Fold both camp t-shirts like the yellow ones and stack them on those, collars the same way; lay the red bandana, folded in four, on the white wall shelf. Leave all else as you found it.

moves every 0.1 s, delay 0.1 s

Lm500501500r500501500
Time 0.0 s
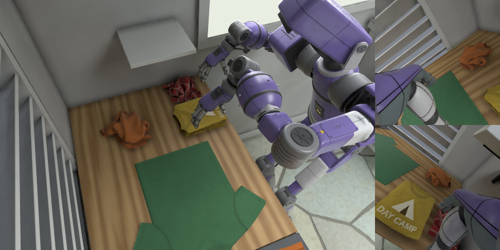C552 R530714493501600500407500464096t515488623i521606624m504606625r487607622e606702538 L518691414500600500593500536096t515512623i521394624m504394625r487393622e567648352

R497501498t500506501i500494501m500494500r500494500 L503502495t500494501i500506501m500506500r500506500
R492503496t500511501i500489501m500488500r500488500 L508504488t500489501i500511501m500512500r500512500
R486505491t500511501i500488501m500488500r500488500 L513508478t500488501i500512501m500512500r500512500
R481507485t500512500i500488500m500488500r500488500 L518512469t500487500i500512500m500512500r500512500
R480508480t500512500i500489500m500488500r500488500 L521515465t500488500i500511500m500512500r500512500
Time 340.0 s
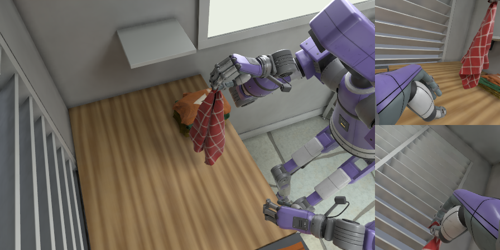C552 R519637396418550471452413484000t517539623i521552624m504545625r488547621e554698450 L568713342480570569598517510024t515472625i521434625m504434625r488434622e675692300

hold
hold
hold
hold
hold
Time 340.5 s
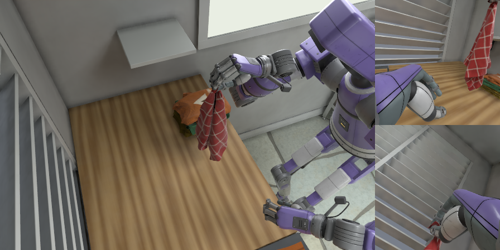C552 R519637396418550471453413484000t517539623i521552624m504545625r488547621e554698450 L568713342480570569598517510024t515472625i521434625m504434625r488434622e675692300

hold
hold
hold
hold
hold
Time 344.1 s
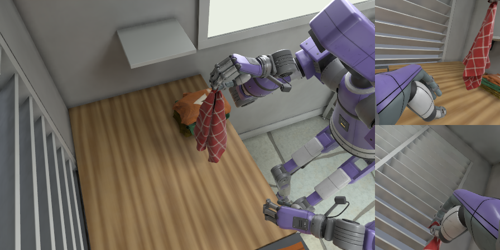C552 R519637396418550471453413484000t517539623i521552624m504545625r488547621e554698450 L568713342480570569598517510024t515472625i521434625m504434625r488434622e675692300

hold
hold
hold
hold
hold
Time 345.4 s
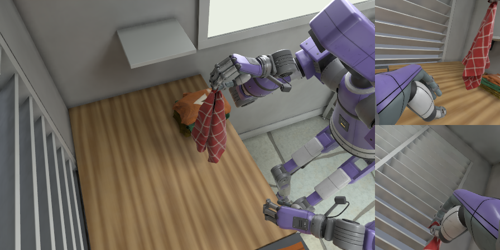C552 R519637396418550471452413484000t517539623i521552624m504545625r488547621e554698450 L568713342480570569598517510024t515472625i521434625m504434625r488434622e675692300

hold
hold
hold
hold
hold
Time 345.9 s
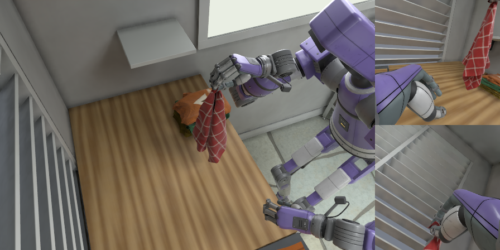C552 R519637396418550471453413484000t517539623i521552624m504545625r488547621e554698450 L568713342480570569598517510024t515472625i521434625m504434625r488434622e675692300

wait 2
R500498498 L500501502502498500500t500503500i500496500m500497500r500496500
R501497495 L499502504504496500500t500509500i500491500m500491500r500491500
R502495492e497492495 L498504505506493500500
R502493490e495488497 L498506507508491500500r500495500
R502492490e494486497 L498507508509490500500
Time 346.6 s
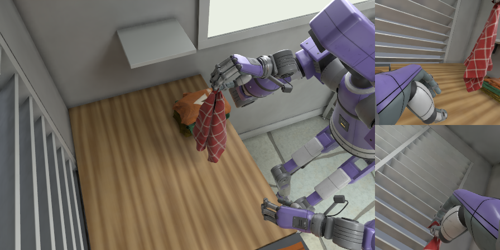C552 R520636394418550471452413484000t517539623i521552624m504545625r488547621e554696448 L568714343476566571597516517038t515479625i521427625m504426625r488426622e676692301

R502492490e494486497 L497507509509490500500
R502493490e494487497 L497506510509490500500
R502493490e495487497 L497506509509490501500
R502492490e496487496 L497506510509490502500
R502492489e496486496 L497506510509490502500
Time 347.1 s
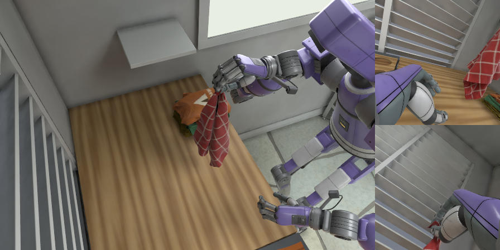C552 R521631388418550471452414484000t517539623i521552624m504545625r488547621e550688446 L566717349461552576591512539041t515481625i521425625m504425625r488425622e680700306

R502493489e496486497 L496507511508490502500
R502492490e496486497 L496507510508489502500
R502492490e497486496 L495507511508489503500
R502493490e498487495 L495507511508489503500
R502492489e498489494 L494507511508489503500
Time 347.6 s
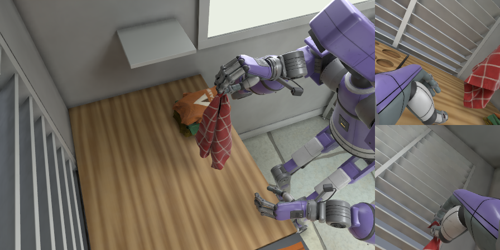C552 R522627383418550471452414484000t517539623i521552624m504545625r488547621e549681444 L563720354445539574582508556041t515481625i521425625m504425625r488425622e683718322

R502492490 L492507511507489504500
R502493490 L491508511507489504500
R502492490 L490507511507488504500
R502493490 L489508511507488504500
R502493490 L488508511506489505500
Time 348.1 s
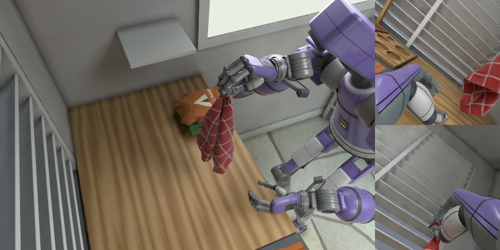C552 R523623377418550471452414484000t517539623i521552624m504545625r488547621e549676439 L558723359428524565568504574041t515481625i521425625m504425625r488425622e681734351

R502492489 L487508511506489505500
R502492489 L487508511506488505500
R501494492 L489506509505490504500
R501496495 L492504507503493503500
L496503504502497502500e496499511
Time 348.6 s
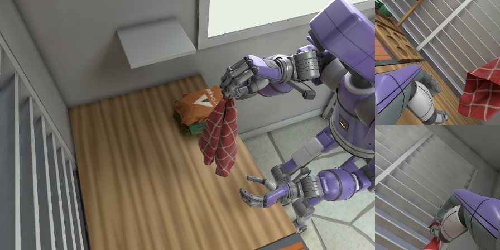C552 R524619372418550471452414484000t517539623i521552624m504545625r488547621e550672434 L551727364414511551551501586041t515481625i521425625m504425625r488425622e675737379

L499501501501499501500
R500500499
hold
hold
hold
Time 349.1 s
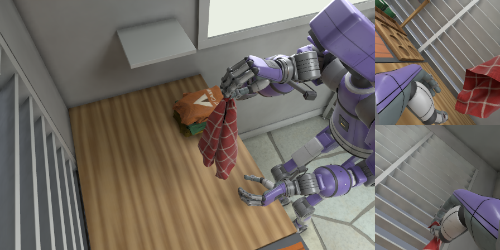C552 R524619371418550471452414484000t517539623i521552624m504545625r488547621e550672433 L550727365413508548548500588041t515481625i521425625m504425625r488425622e674737382

hold
hold
hold
hold
hold
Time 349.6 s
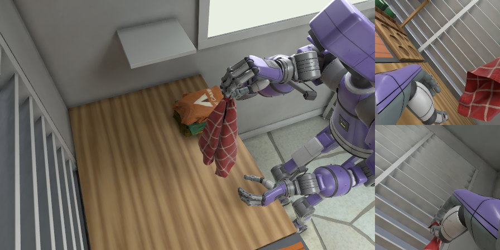C552 R524619371418550471452413484000t517539623i521552624m504545625r488547621e550672433 L550727365413508548548500588041t515481625i521425625m504425625r488425622e674737382

hold
hold
hold
hold
hold
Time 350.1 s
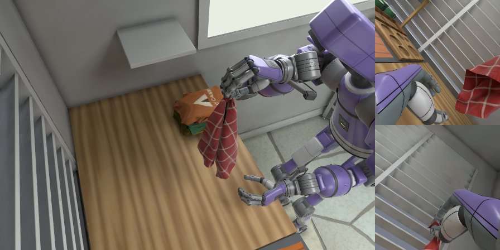C552 R524619371418550471452414484000t517539623i521552624m504545625r488547621e550672433 L550727365413508548548500588041t515481625i521425625m504425625r488425622e674737382

hold
hold
hold
hold
hold
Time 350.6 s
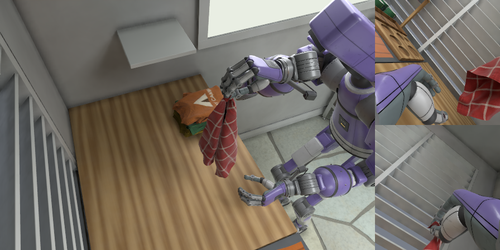C552 R524619371418550471452414484000t517539623i521552624m504545625r488547621e550672433 L550727365413509548548500588041t515481625i521425625m504425625r488425622e674737382

hold
hold
hold
hold
hold
hold
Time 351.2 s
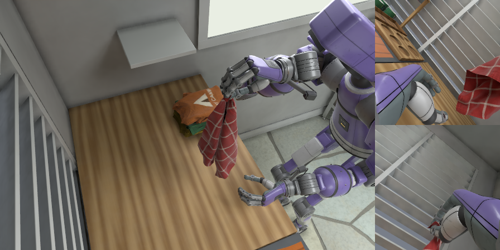C552 R524619371418550471452414484000t517539623i521552624m504545625r488547621e550672433 L550727365413509548548500588041t515481625i521425625m504425625r488425622e674737382

hold
L497500497500504500500
L494499493500508499500
L492498489499512499500
L489498488499516500500
L488499488499517499500
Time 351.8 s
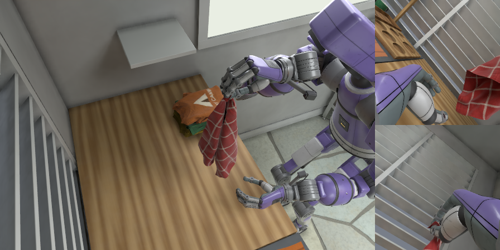C552 R524619371418550471452413484000t517539623i521552624m504545625r488547621e550672433 L548727363419509557558500582041t515481625i521425625m504425625r488425622e673738367

R500500500 L488498489499517499500
L487498492499518499500
L486499493499517499500
L488499495499514499500
L490500495499511499500
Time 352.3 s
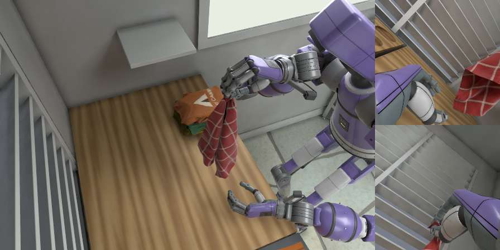C552 R524619371418550471452413484000t517539623i521552624m504545625r488547621e550672433 L541726359443512582582501557041t515481625i521425625m504425625r488425622e659717315

L492501496499510499500e465444458
L491501494498510499500e464448470
L489501496498512499500
L488500498498514499500
L486500501498516499500
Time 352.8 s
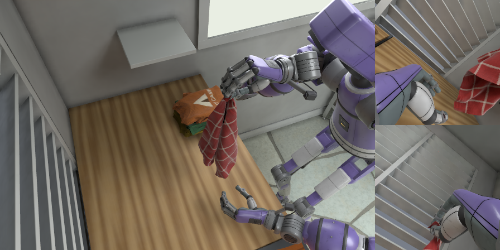C552 R524619371418550471452413484000t517539623i521552624m504545625r488547621e550672433 L536726357459513590591501542041t515481625i521425625m504425625r488425622e643694301

L485500502498516498500
L488500502498514498500
L491500502498510499500
hold
L499500501499501500500
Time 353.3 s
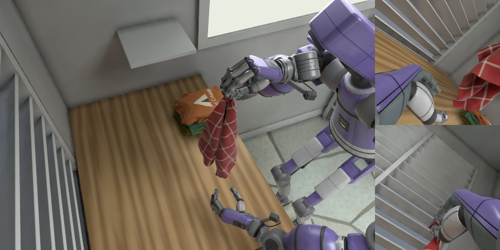C552 R524619371418550471452414484000t517539623i521552624m504545625r488547621e550672433 L531726358483517597599500517041t515481625i521425625m504425625r488425622e624682303

hold
hold
hold
hold
Lt500497500i500501500r500501500
L499500501500502500500r500503500
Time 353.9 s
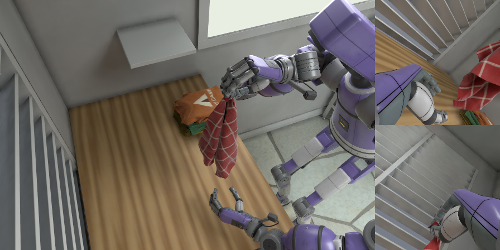C552 R524619371418550471452414484000t517539623i521552624m504545625r488547621e550672433 L530726358484518597599500516041t515481625i521425625m504425625r488425622e623682303

L497499502500504500500t501491499i500504500m500502500r500503500
L494498503500506500500t500499500i500502500
L492498505500508500500t500497499i500502500m500501500r500501500
L492498508500509500500t500503500m500502500
L492498511500509500500t500502500
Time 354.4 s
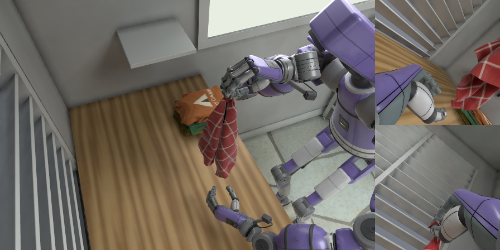C552 R524619371418550471452414484000t517539623i521552624m504545625r488547621e550672433 L528726360494518598600500506033t515476624i521428625m504426625r488428622e618680306

L492497516500508500500
L493497521500507500500
L497498524500505500500
L500499524500503500500
L502499519
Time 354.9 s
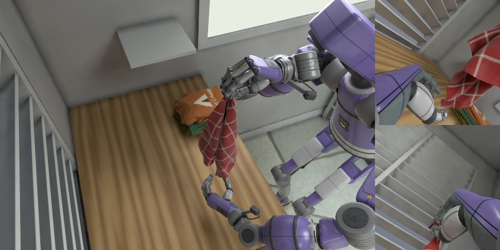C552 R524619371418550471452414484000t517539623i521552624m504545625r488547621e550672433 L526724370507517598600500493034t515478624i521429625m504428625r488428622e609680312

L502499514500501500500
L501500507
hold
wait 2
Lt500496500i500505500m500505500r500505500
L500500500
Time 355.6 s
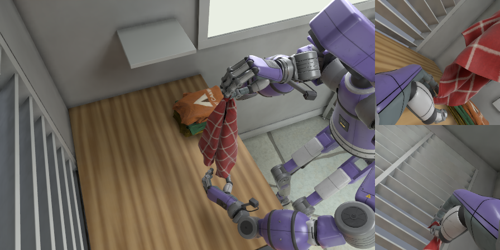C552 R524619371418550471452414484000t517539623i521552624m504545625r488547621e550672433 L526724375508517598600500491034t515478624i521429625m504428625r488428622e608680313

Lt500496500i500505500m500505500r500505500
Lt500496500i500505500m500505500r500505500
Lt500496500i500505500m500505500r500505500
Lt500496500i500506500m500505500r500505500
Lt500496500i500506500m500505500r500505500
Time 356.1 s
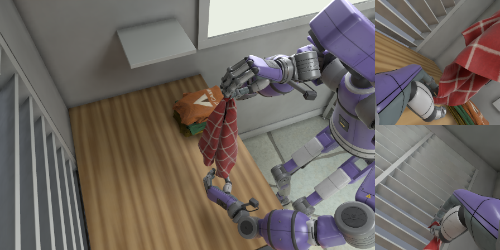C552 R524619371418550471452414484000t517539623i521552624m504545625r488547621e550672433 L526724375508517598600500491020t515471624i521437626m504436625r488436622e608680313

Lt500496500i500506500m500505500r500505500
Lt500496500i500506500m500505500r500505500
Lt500496500i500506500m500505500r500505500
Lt500496500i500505500m500505500r500505500
Lt500496500i500506499m500505500r500505500
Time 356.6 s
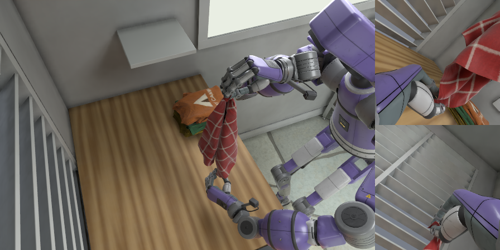C552 R524619371418550471452414484000t517539623i521552624m504545625r488547621e550672433 L526724375508517598600500491005t515465624i521446626m504444625r488444622e608680313

Lt500496500i500506498m500505500r500505500
Lt500495500m500505500r500506500
Lt500494500m500505500
Lt500492500
Lt500492497m500502498
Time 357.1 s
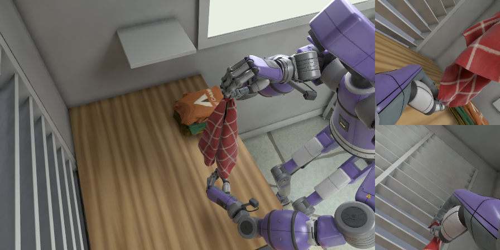C552 R524619371418550471452414484000t517539623i521552624m504545625r488547621e550672433 L526724375508517598600500491000t515463625i521450626m504451626r487452622e608680313

Lt501486495i499509497m500505497
Lt502481493i499512496m501507497
hold
hold
hold
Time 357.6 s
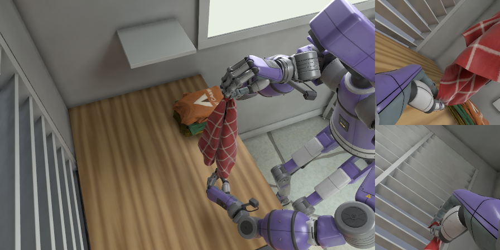C552 R524619371418550471452414484000t517539623i521552624m504545625r488547621e550672433 L526724375508517598600500491000t515461625i522450626m505453626r488453622e608680313

L500499501
hold
hold
hold
hold
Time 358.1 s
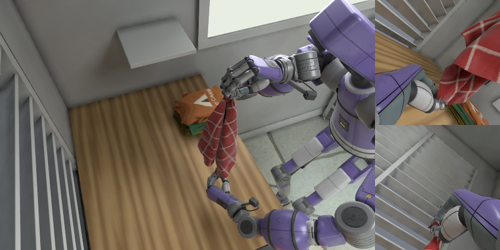C552 R524619371418550471452414484000t517539623i521552624m504545625r488547621e550672433 L526724375508517598600500491000t515461625i522450626m505452626r488453622e608680313

L501500500
hold
hold
hold
hold
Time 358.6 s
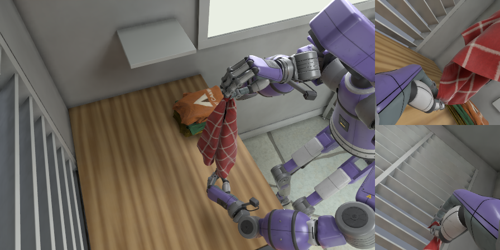C552 R524619371418550471452414484000t517539623i521552624m504545625r488547621e550672433 L527724375508517598600500491000t515461625i522450626m505452626r488453622e608680312

L500500501
hold
hold
hold
hold
L501496496498500501500
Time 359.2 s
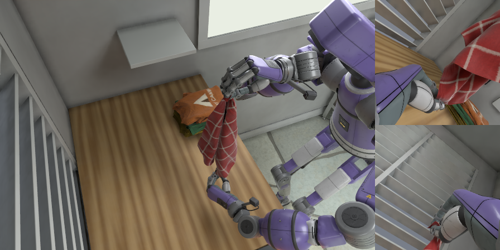C552 R524619371418550471452414484000t517539623i521552624m504545625r488547621e550672433 L527724376508517598600500491000t515461625i522450626m505452626r488453622e608680312

L503492492497500502500
L505487488495500504500
L506485485493500505500
L506483483493500505500
L506484485494500505500
